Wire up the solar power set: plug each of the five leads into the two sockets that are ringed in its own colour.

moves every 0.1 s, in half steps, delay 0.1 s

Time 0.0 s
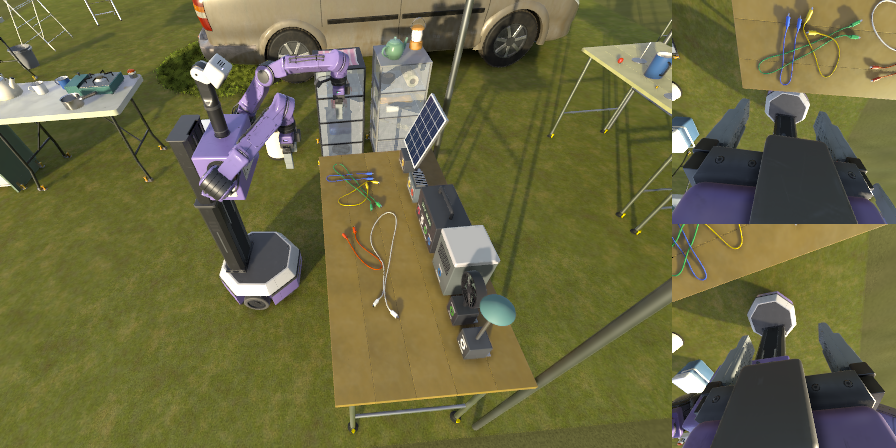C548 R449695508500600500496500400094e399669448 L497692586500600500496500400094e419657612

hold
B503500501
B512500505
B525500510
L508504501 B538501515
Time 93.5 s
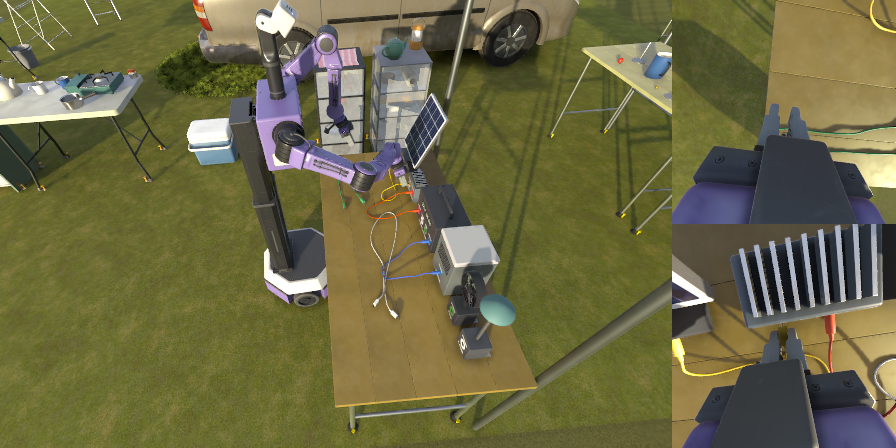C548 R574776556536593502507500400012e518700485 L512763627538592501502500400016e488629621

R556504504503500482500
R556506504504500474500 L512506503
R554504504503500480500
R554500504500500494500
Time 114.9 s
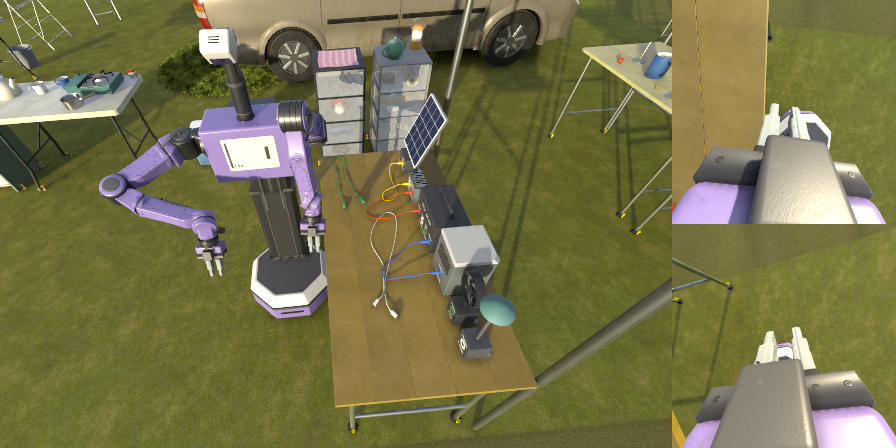C548 R373761420500593463400500501024e297690467 L465764444498593462400500506016e463629474

L500498502 B544497440
B538498451
R502498502 B530498459
B523498468
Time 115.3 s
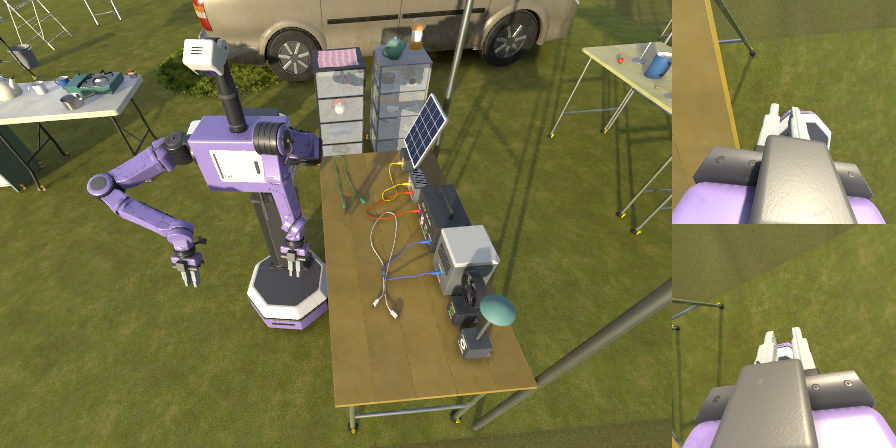C548 R353761410494593464402501518024e286690470 L448764418491593464403500523016e450629447

L504498504 B515499480
R502498502 B507499492
R504498500 B504499501
B508499511
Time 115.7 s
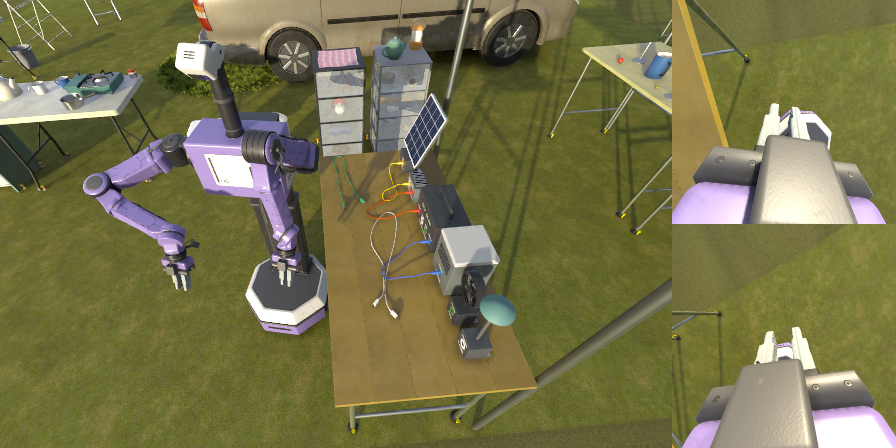C548 R347761407492593464403501522024e282690470 L443764411490593464404500528016e445629437

B515499522
L500502496 B523500535
R501504492 B530500546
B536501557
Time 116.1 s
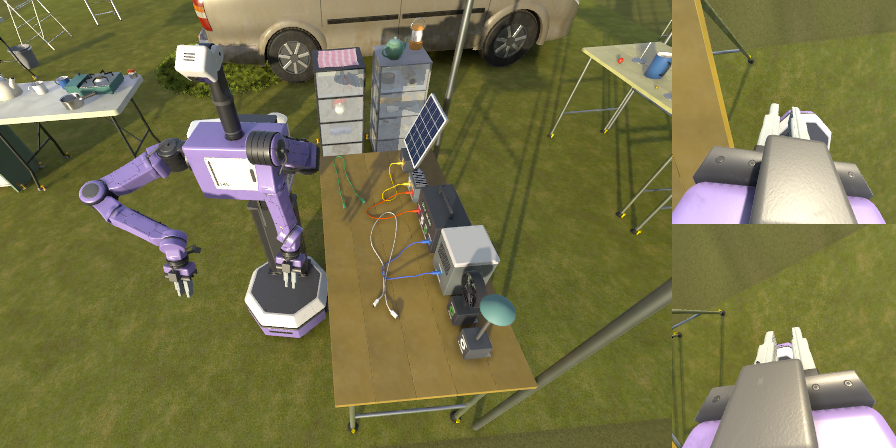C548 R355760395495593463401501515024e285690452 L450763406493593463402500520016e450629432

R504500498 L504502498 B541502566
B546503574
B550504579
B554504583
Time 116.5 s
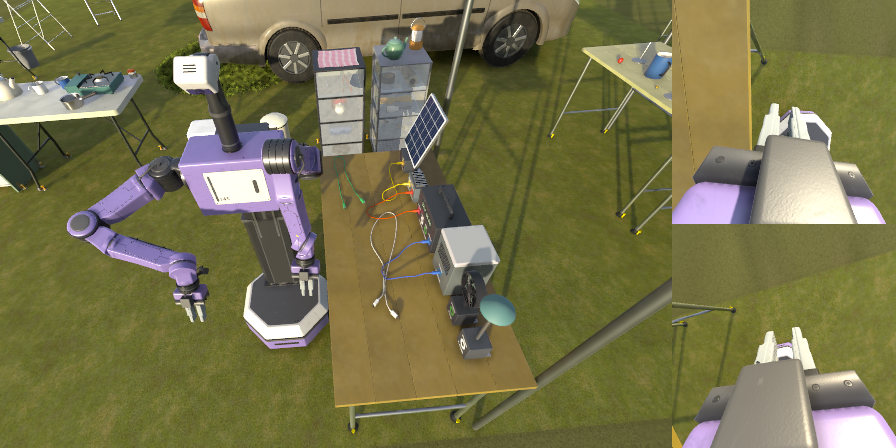C548 R377760369502593463400501496024e298690411 L468764398500593462400500501016e463629423

R502502496 L502500498 B556505586
R504500498 L502500500 B558505588
B559506589
B558506586
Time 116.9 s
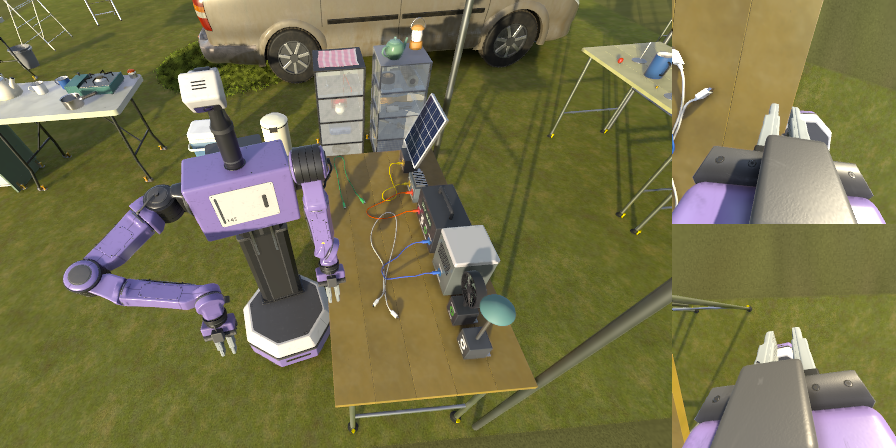C548 R407761345510593464403501475024e317690375 L490764392508593463402500480016e478629417

B557505584
B554505578
B552505574
B547504568
